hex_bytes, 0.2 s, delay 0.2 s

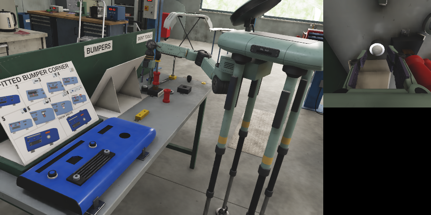R -61 557 1671, -7 98 -16, 89 -1 -45, 53. Base. Camera 626, 4 41 91, 100 -9 0

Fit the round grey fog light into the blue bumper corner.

8017F785B8008008008F6800800800
